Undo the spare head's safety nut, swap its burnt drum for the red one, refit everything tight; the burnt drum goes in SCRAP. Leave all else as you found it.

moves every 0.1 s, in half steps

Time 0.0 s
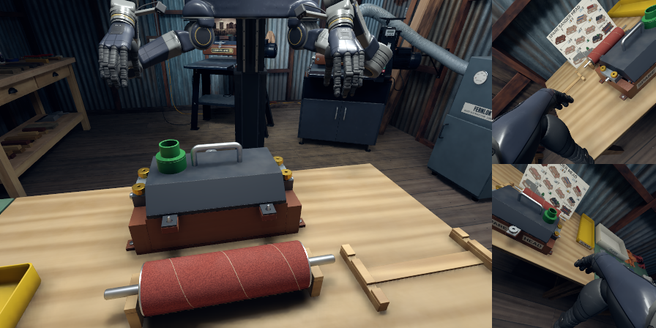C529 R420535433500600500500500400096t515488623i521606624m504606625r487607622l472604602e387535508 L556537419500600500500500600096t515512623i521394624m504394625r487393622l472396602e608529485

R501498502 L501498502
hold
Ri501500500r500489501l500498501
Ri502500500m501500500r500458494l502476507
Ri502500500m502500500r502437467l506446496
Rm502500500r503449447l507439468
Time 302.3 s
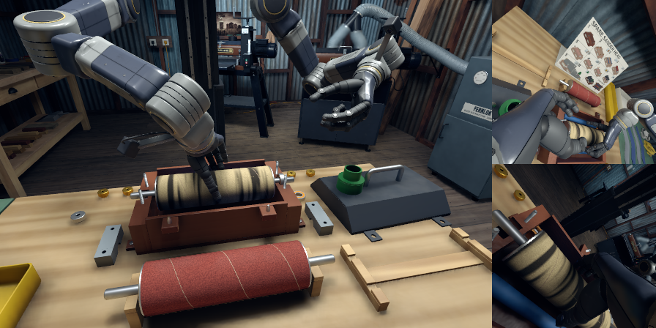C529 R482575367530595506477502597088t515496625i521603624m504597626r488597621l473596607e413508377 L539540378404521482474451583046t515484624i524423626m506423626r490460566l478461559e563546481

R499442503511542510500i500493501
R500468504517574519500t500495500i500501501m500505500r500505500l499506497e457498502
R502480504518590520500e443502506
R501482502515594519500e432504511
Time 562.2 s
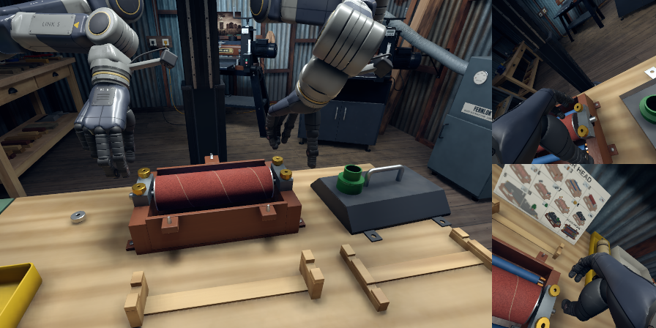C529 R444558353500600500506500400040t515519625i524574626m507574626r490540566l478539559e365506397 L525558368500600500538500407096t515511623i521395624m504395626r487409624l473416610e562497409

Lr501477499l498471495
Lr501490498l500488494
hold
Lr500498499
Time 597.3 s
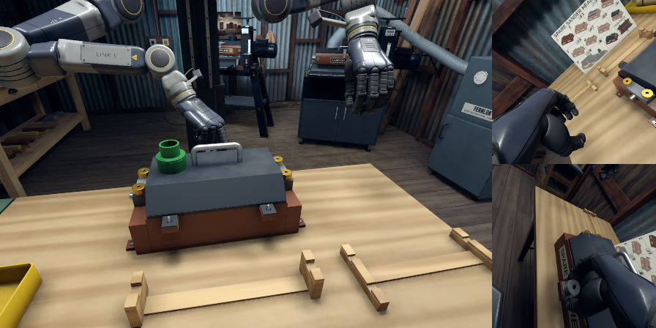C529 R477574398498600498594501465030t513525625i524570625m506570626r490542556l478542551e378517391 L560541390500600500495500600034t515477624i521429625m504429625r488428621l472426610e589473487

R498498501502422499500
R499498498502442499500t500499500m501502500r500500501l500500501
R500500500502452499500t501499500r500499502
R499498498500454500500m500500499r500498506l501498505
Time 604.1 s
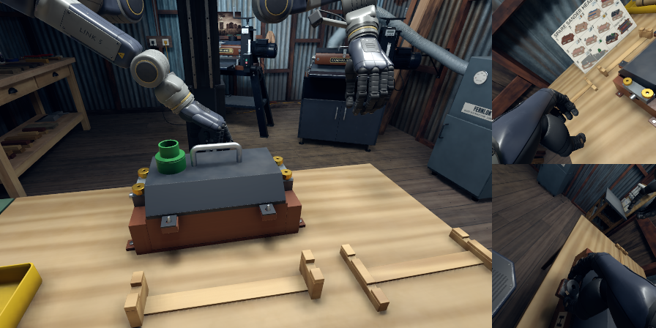C529 R477574397499600498598502519032t514524624i524570625m506571626r490541561l478540555e389479380 L560541390500600500495500600034t515477624i521429625m504429625r488428621l472426610e589473487

R499500503500456500500m500499500r500500502l501498503e470570507
R498500505500450500500r500500502e467594510
R496498502500450500500r500500502
R496498502500442500500r500500502l500500501
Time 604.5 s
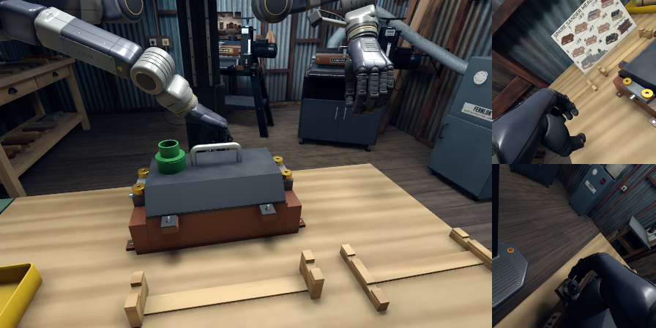C529 R477574397500600498585501553032t515523624i524570625m506570625r490541563l479538557e384494382 L560541390500600499495501600034t515477624i521429625m504429625r488428621l472426610e589473487

R499500503500420500500r500500502l500501501
R501500502498400501500r500500502e573530478
R501500502499392503500l500501501e600510473
R501500502499390503500l500500501e610500477
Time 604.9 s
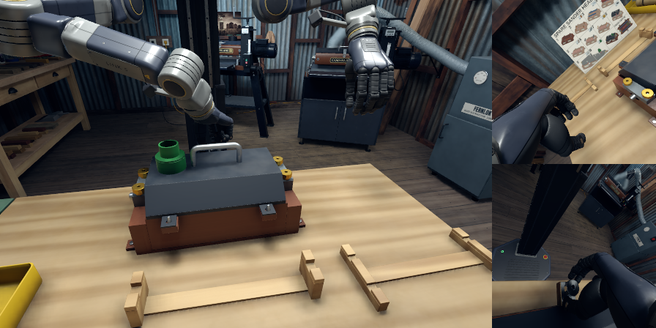C529 R477574398501600498525502597032t515524624i524570625m506570625r490541565l479539559e398501378 L560541390500600500495500600034t515477624i521429625m504429625r488428621l472426610e589473487

R499500503499390503500l500500501e607494485
R498500501498390501500t500499501e610488492
R498500501498390501500e605476499
R497500499498392501500i500495500m500495500e596468505
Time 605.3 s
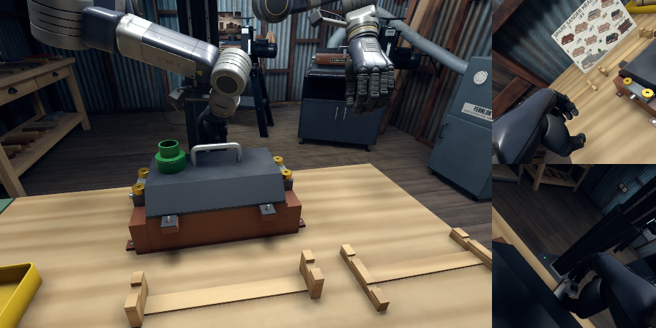C529 R478574398502600499446502584031t516524625i524570625m506570625r490541566l479539559e421498376 L560541390500600499495501600034t515477624i521429625m504429625r488428621l472426610e589473487

R497500499496392502500
R498500501498394501500i500494500m500494500e572478514
R498500501499404503500i499499500m500497500
R497500499498434501500t500506499i499497499m500498499
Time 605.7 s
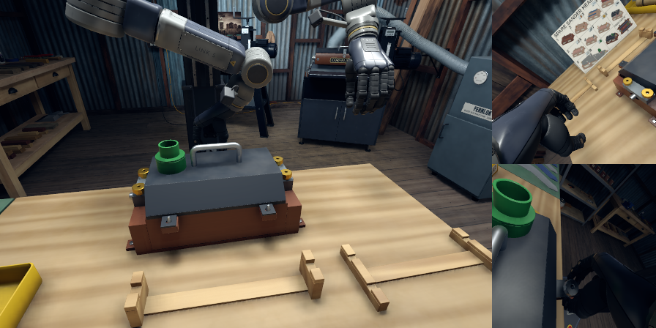C529 R478574398501600500403501525028t515523625i524568626m506565626r490541566l479539559e437493379 L560541390500600499495501600034t515477624i521429625m504429625r488428621l472426610e589473487

R499500498497500499500t500512497i499494498m500496498r500500498l500501498e500496500
R499500498499560498500t501517496i499491498m500493497r500500497l501500497e473508493
R499500498499594498500t502515496i499490498m500492497l501501497
R497498499499608498500t503515496i498490497m499491496r500500497l501501498e433520487
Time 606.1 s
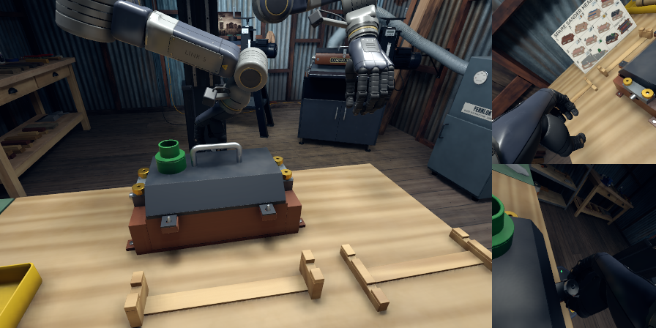C529 R478574398501600498424502565022t514529624i524566626m507565625r490540563l479540556e432495377 L560541390500600500495500600034t515477624i521429625m504429625r488428621l472426610e589473487

R496498500501612497500i498489497r500500497l501501498
R496500502501614497500t504515496i498490497l500500498e406514492
R499498503501614497500t507515496r500500497l500500498
R496498502501612497500e393512506
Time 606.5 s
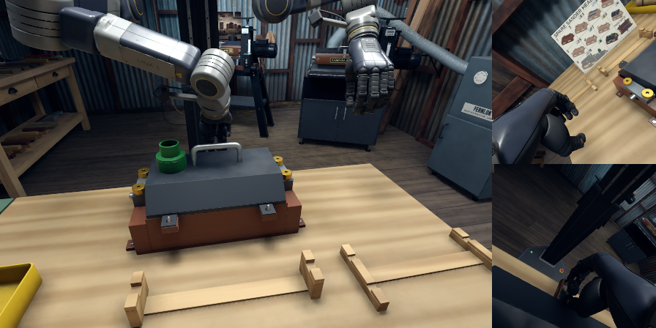C529 R478574398500600498497502600022t514528624i524565625m505564625r490540559l479540554e413498376 L560541390500600499495500600034t515477624i521429625m504429625r488428621l472426610e589473487

R496498502501610497500r500501497l500501498e392504514
R495498502501610497500e397496520 L496498502
R495498502501612497500
R495498502501604497500m501493498r499501499l500501499e425472523
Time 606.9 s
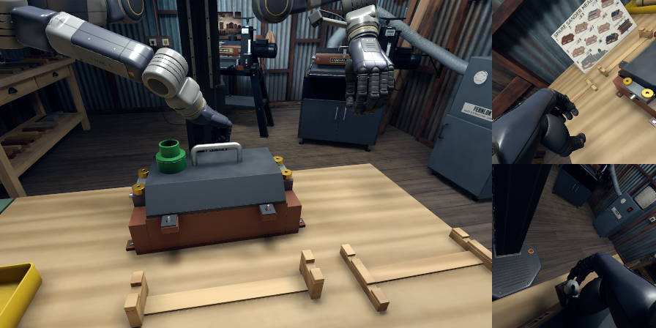C529 R477574398499600498571502570022t515528624i525565625m505564625r491541557l479541552e391498380 L560541390500600500495500600034t515477624i521429625m504429625r488428621l472426610e589473487

R495498504501582497500
R497498503501562497500e478450505
R498498501500554500500m500491496r500501499l500500499
R499500498500550500500t508515496i496491497m500491497e535408491
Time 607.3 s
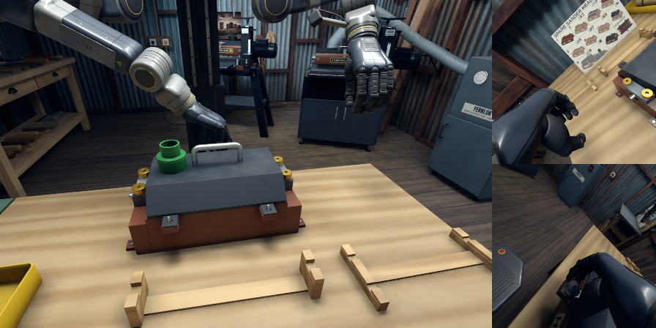C529 R477574399499600499595502531022t511529624i527564625m506567625r490542556l478542551e386486381 L560541390500600499495501600034t515477624i521429625m504429625r488428621l472426610e589473487

R500498496499544498500e545416493
R500498496499538498500t510515496e519462498
R498500505500534500500t504514496i498493498m500490496
R496500506500534500500t501514496m500492497
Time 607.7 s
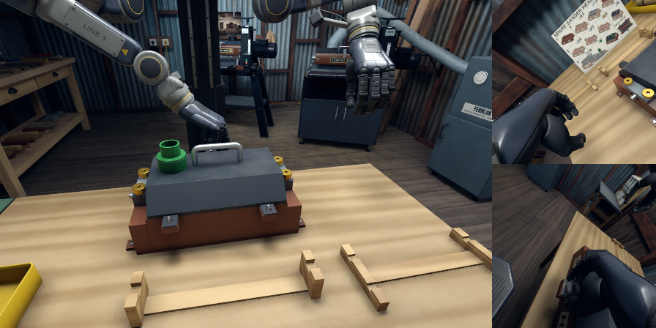C529 R477574398499600499600501504021t518528624i524564625m506565625r490543556l478542551e389479380 L561542390500600500495500600034t515477624i521429625m504429625r488428621l472426610e590473487

R495498504499534498500t501515496m500491497
R497498503499532498500t502516495i498492498
R497500503500536500500m500490496
R498500505501560502500t502515496
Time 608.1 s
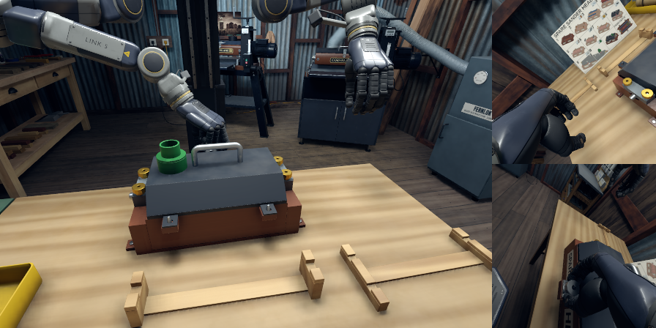C529 R477574398499600499597501476021t517529624i524565625m506565626r490543556l478542551e380497384 L560541390500600499495501600034t515477624i521429625m504429625r488428621l472426610e589473487

R500500504500588500500e502646539
R499500503499604498500
R499498503499608498500e576632532
R497500503500602500500t501516496m500491497e596596518
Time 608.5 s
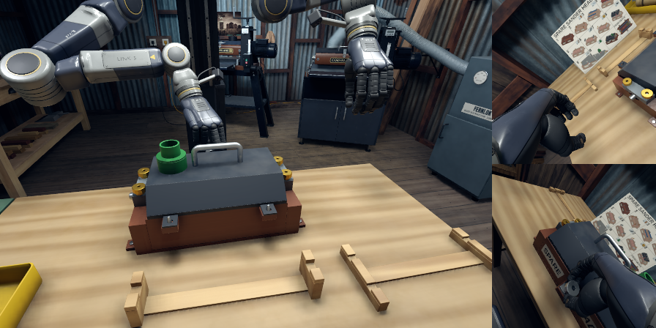C529 R478573398501600499554499416022t515528624i524564625m507566626r490543556l478542551e387527392 L560541390500600499495501600034t515477624i521429625m504429625r488428621l472426610e589473487

R497502503503590501500e597570516
R497502503503558501500
Rt505513496i499494498m499491496
R495502502503502503500t502505499i500497499m500496498
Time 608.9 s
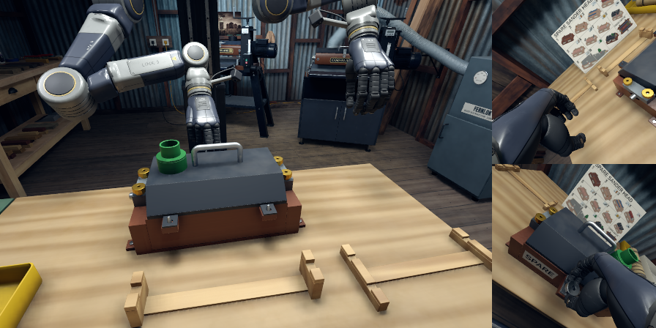C529 R478573398501600498524498403022t514529624i524565625m506566627r490543556l478542551e400537395 L560541390500600500495500600034t515477624i521429625m504429625r488428621l472426610e589473487

R495502502503496503500t500499500i500501500m500501500
Rt499498500i500501500m500502500
Rt499497500i499502500m500504500
Rt500495500i499503500m500505499
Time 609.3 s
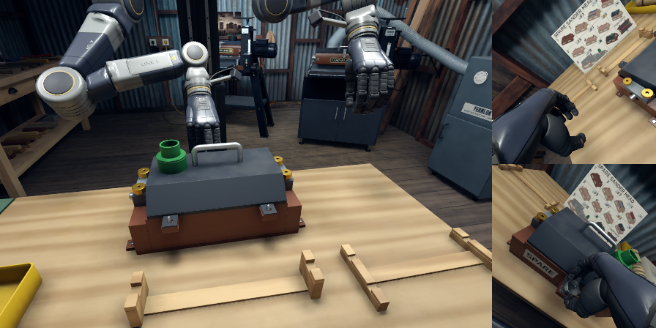C529 R477573398500600499525499403027t513526624i524568626m506568627r490543556l478542551e400537394 L560541390500600499495501600034t515477624i521429625m504429625r488428621l472426610e589473487

Ri499504500m500505499r500500503l500499503
Rt501498500m500505498r500499504
R497502499502498499500r500498507l501498506
R498502496503472501500t501500500i500499500l500499504
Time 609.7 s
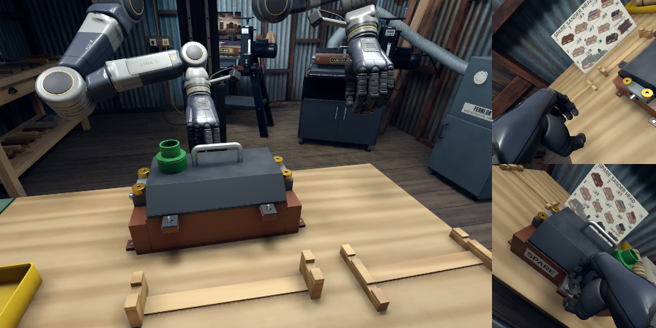C529 R477574399500600499528499404032t514523624i523571626m506569625r490541562l478540555e399537394 L560541390500600499495501600034t515477624i521429625m504429625r488428621l472426610e589473487

R498502496501438502500r500501503l500500503e433442478
R499502498503412501500r500500502l500500502
R502502499503396501500r500500502e410386475
R503504501503392501500m502507501
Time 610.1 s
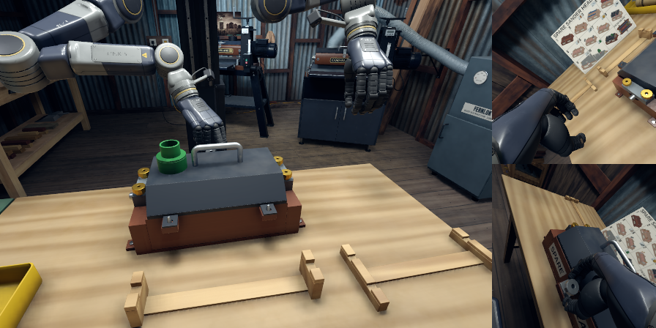C529 R477574398499600499582500443032t515523624i523570626m506570624r490541565l478540558e383519389 L560541390500600500495500600034t515477624i521429625m504429625r488428621l472426610e590473487

R499504503503396503500r500499501l501500501e473346464
R498498501503420501500r500499501
R500496500501452497500
R499498503501472497500m500500501
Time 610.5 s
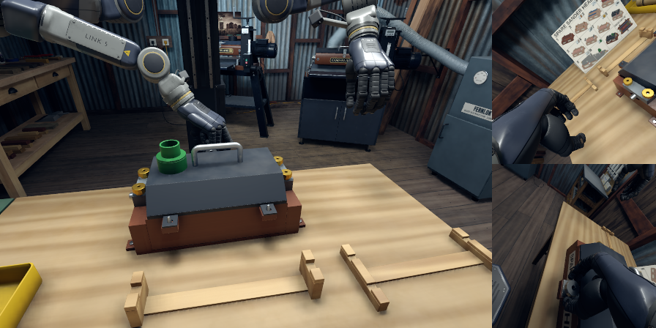C529 R477574398499600499599501490034t515523624i523570626m507574625r490540566l479540559e382493383 L560541390500600500495500600034t515477624i521429625m504429625r488428621l472426610e589473487

R497498503502476499500m499497501l500499501
R496500502500478500500m499497500e542430486
R498500501500478500500e552426488
R498500501501476502500e553428491
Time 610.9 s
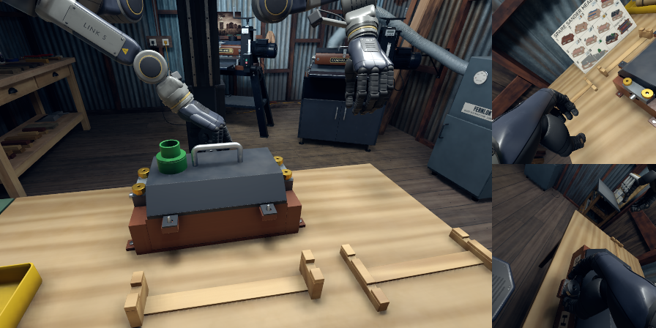C529 R477574398498600499600502507032t515523624i523570626m506571625r490540566l479539560e390478380 L560541390500600500495500600034t515477624i521429625m504429625r488428621l472426610e589473487

R498498501500478500500
R499498498499480498500
R498500501500474500500
R498502505501458502500e436606505
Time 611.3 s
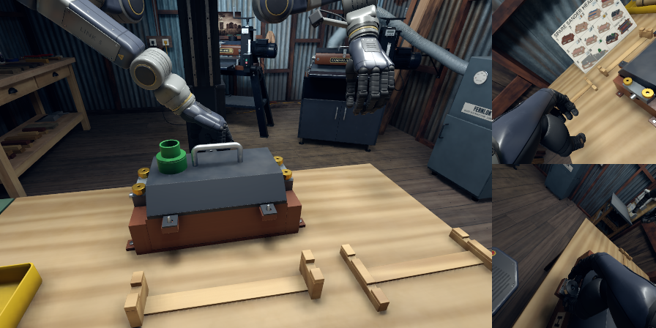C529 R477574398498600499596502527032t515523624i523570626m506571625r490540566l479539560e392475380 L561541390500600499495501600034t515477624i521429625m504429625r488428621l472426610e589473487

R497500503500444500500e448626510
R496498502500438500500
R498498501500426500500
R501500502501408502500
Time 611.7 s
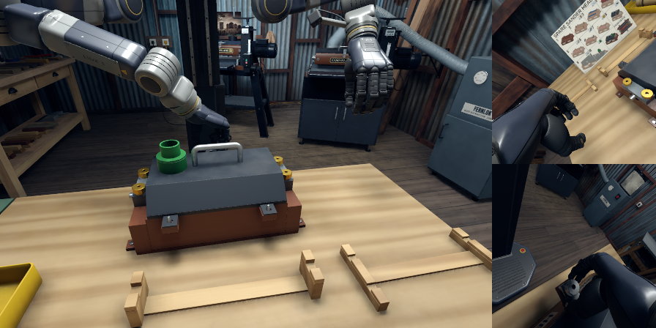C529 R477574398499600498570502571032t515523624i523570626m506571625r490540566l479539560e387496381 L560541390500600499495501600034t515477624i521429625m504429625r488428621l472426610e589473487

R501500502501394502500e586524477
R499500503499390503500
R499498503498392501500e610494481
R498500501498392501500
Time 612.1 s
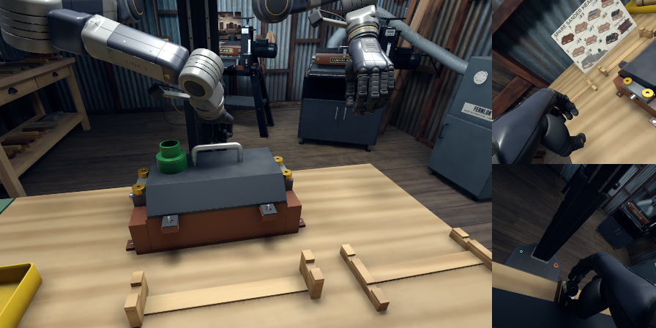C529 R478574398500600498496502600031t515524624i523570626m506571625r490540566l479539560e408499376 L560541390500600500495500600034t515477624i521429625m504429625r488428621l472426610e589473487

R498500501499392503500e608486497
R498500501499392503500t499499500i500498499e605474503
R497500499498392501500i500494500m500495500e592472509
R498500501498392501500t500499500e581476514
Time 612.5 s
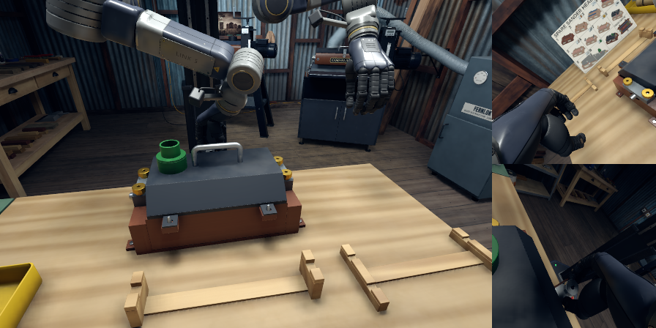C529 R478574398501600498424502565029t515524624i523568626m506568625r490540566l479539560e429495377 L561541390500600500495500600034t515477624i521429625m504429625r488428621l472426610e589473487

R498500501499398503500i501500500m500495500
R498500501499410503500i500501499m500495500e548482514
R498500501500460500500i500498499m501500500 Le501508497
R497500499499528498500t500505499i499494499m500498499l500501499e489502496
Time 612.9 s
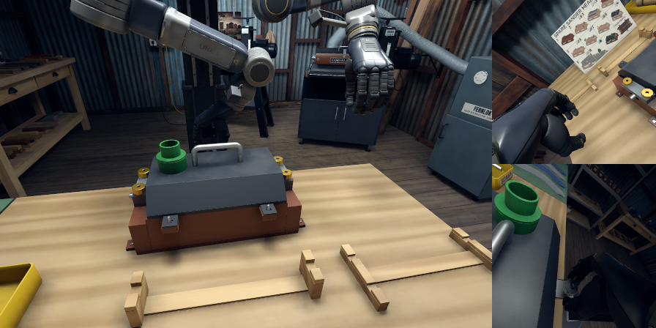C529 R478574398500600499403501525028t515524624i524568625m507566625r490540566l479539560e439492379 L560541390500600499495501600034t515477624i521429625m504429625r488428621l472426610e590473487

R497500497499578498500t501511498i499491499m500496498r500500497l501501498
R497498499499600498500t501516496i499489498m499493497l501500497e439520486
R498500501499608498500m500492497r500500497l501500497e426520487
R498500501499610498500t502515496i498490497m500491497r500500497e416518489
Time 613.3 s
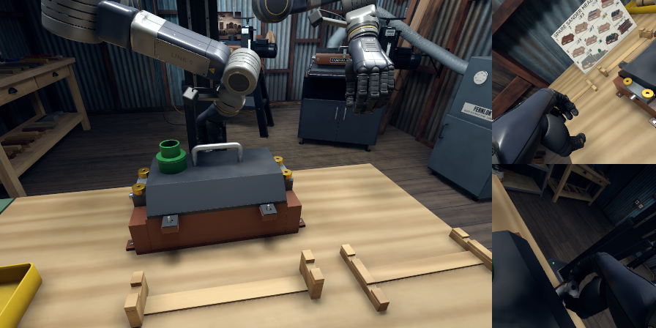C529 R477574398500600498446502584022t514528623i524565626m506565625r490540563l479539556e427495376 L560541390500600499495500600034t515477624i521429625m504429625r488428621l472426610e590474487

R498500501499610498500i498490497r500500497l500500498e403512493
R498500501501610497500r500500497l500500498e394508499
R498500501500612496500t503515496r500500497l500501498
R498500501499612498500e393504515
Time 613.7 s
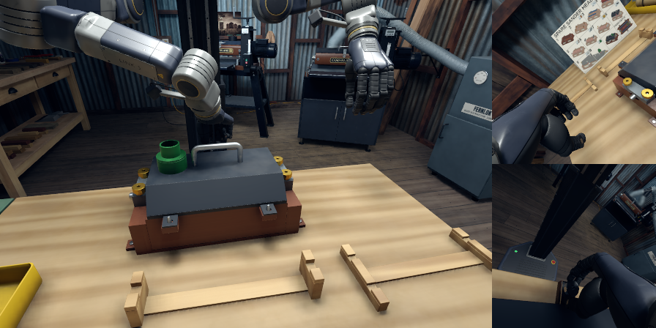C529 R477574398499600498527502596022t515528624i524565625m507565625r490540559l479540554e405498376 L560541390500600499495501600034t515477624i521429625m504429625r488428621l472426610e590474487

R496498502499610498500r500501498l500501498e400490521
R496500500499610498500e411472522
R496500502498594496500
R496498502498572496500r499501499l500501498e467454510
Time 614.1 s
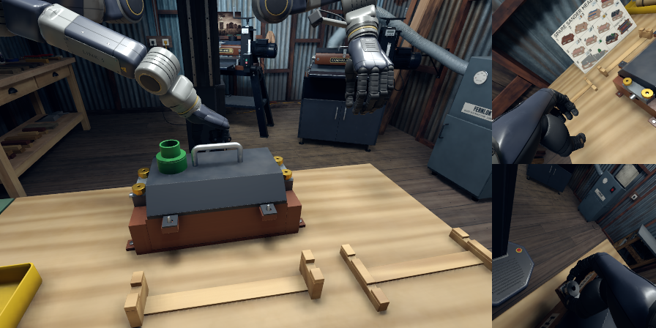C529 R477574398498600498585502553022t513528624i525564625m506565625r490541558l479541552e388493380 L560541390500600499495501600034t515477624i521429625m504429625r488428621l472426610e590474487

R497498499499558498500
R499500498499554498500t506515496r500501499e526414495
R497500499499546498500
R496500502499532498500r500501499e560414497
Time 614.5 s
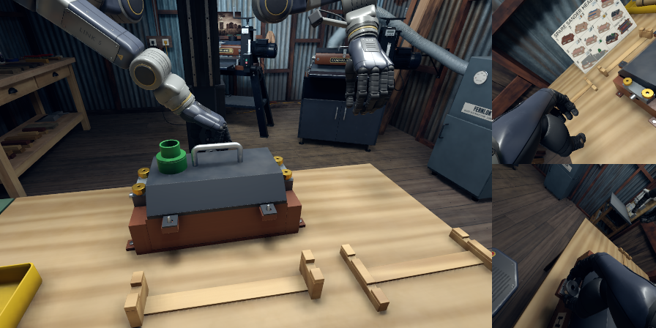C529 R477574398499600499598501519022t516528624i524564625m506565625r490542557l478542551e392476380 L560541390500600500495500600034t515477624i521429625m504429625r488428621l472426610e590474487

R495498504500524500500e539450500
R495498504500520500500e504492500
R495500504500520500500e476532500
R495498504500520500500
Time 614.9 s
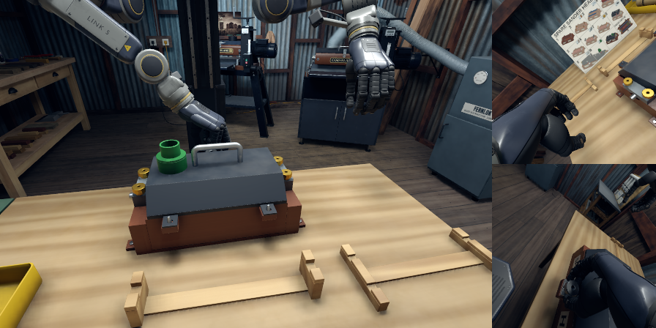C529 R477574398499600499600501504022t516528624i524564625m506565625r490542556l478542551e394473380 L560541390500600500495500600034t515477624i521429625m504429625r488428621l472426610e590474487

R495498504500522500500e456556504
R497500503500522500500
R497500503500520500500
R497498503500520500500
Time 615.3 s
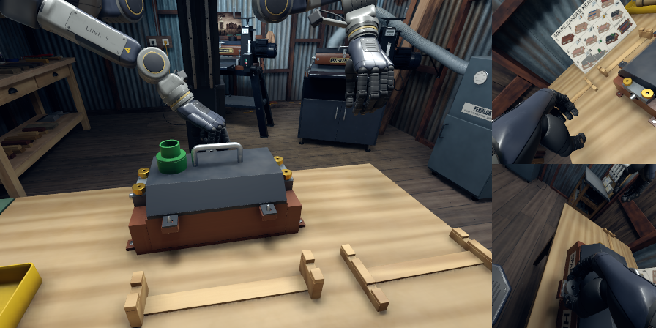C529 R477574398499600499599501488022t516528624i524565625m506565625r490542556l478542551e386485381 L560541390500600499495501600034t515477624i521429625m504429625r488428621l472426610e590474487

R497498503500522500500
R496500506500544500500
R498500505500576500500e486636528
R498498505499596498500
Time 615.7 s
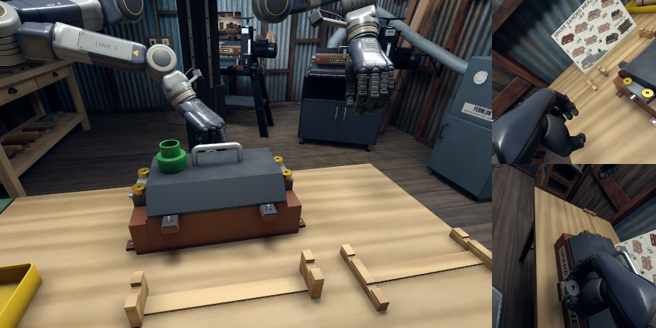C529 R477574398499600500585501448022t516528624i524565625m506565625r490542556l478542551e381505385 L560541390500600500495500600034t515477624i521429625m504429625r488428621l472426610e590474487

R498498505499606498500e563636524
R500498504500604500500
R499500503500594500500e598580513
R497502503501550502500t503507498i499495499m499496498
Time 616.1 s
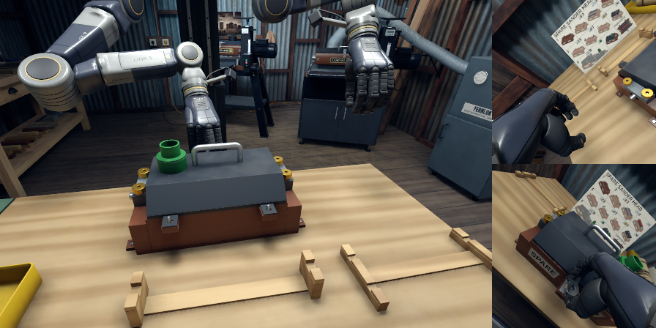C529 R478573398501600499532499405022t513528624i524564625m508566626r490542556l478542551e397529390 L560541390500600499495501600034t515477624i521429625m504429625r488428621l472426610e589474487

R496502502502480504500t501500500i500501500m500500499
R496502502502428504500t502498500i500502500m500501499e429428479
R496504502503402503500t500498500i500503500m501504500
R499504503503394503500t499497500i500503500m501506500e426374481
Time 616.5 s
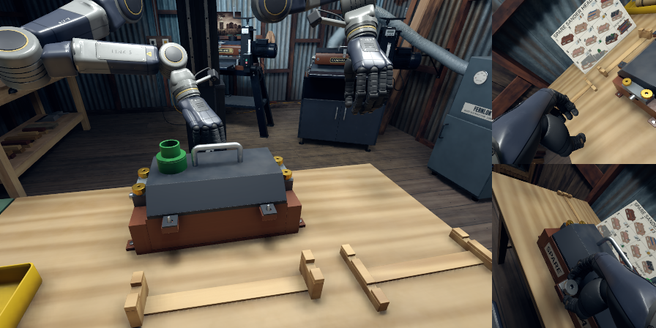C529 R477574398499600498576500435026t515526624i525568626m507566626r490542556l478542551e386517387 L560541390500600499495501600034t515477624i521429625m504429625r488428621l472426610e590474487

R501504506503394503500
R500500504503408501500t500499500e503348472
R499498503502438499500m500503501
R498498501502460499500t500501500
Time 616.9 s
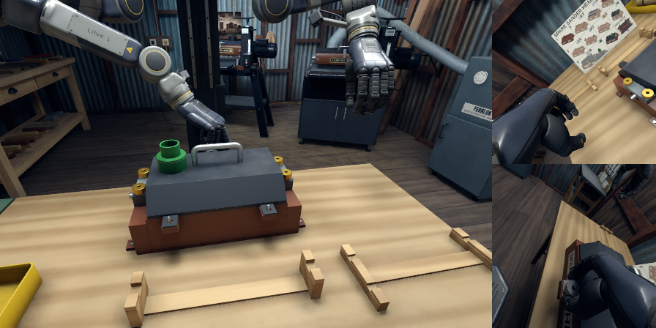C529 R477574398499600499599501488031t514524624i525569626m507570626r490542556l478542551e384488381 L560542390500600500495500600034t515477624i521429625m504429625r488428621l472426610e590474487

R496500502502466499500i500501500m500502500
R496500502502468499500r500499502l500499501
R497500503502468499500t500499500m500500499r500497503l501498505
R503498497499470498500i499500500m499499500r500499506l500499504e628388511
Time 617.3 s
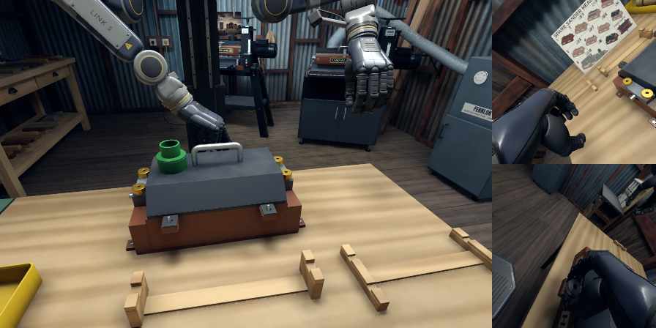C529 R477574398499600499599501513031t515525624i525570626m507572625r490540559l479540553e400466380 L560541390500600500495500600034t515477624i521429625m504429625r488428621l472426610e590474487

R505494498499474498500r500499504l501498504e592430515
R501498506501476502500r500500503l500499504e538476507
R494500505501480502500m500499500r500500502l501499504e512498501
R492500501500480500500t501500501r500500502e506500499
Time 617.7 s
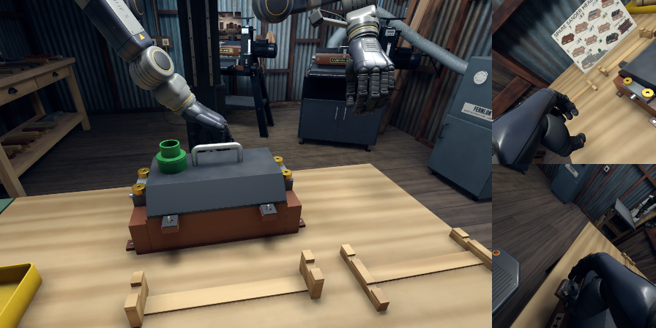C529 R477574398499600499595501530032t514524624i524570626m506571626r490540563l479539558e412458382 L560541390500600499495501600034t515477624i521429625m504429625r488428621l472426610e590474487

R496500502500480500500r500500502e508502499
R499500503500482500500r500500502
R501500502500482500500r500500502e509502500
R498500501500480500500
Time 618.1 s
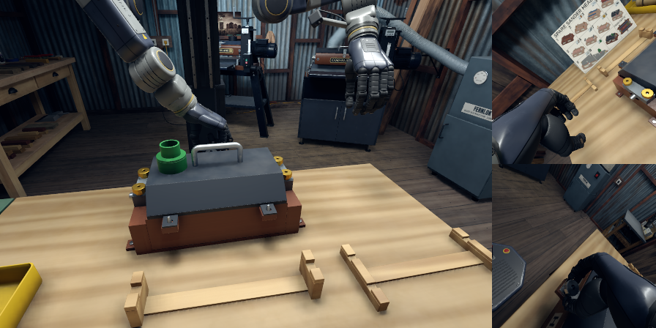C529 R477574398499600498590501544032t515524625i524570626m506570626r490540565l479539559e414458382 L560542390500600499495501600034t515477624i521429625m504429625r488428621l472426610e589474487

R499498503500480500500e508502499
R498498501500480500500
R496500502500480500500
R499500503500464500500e508514494
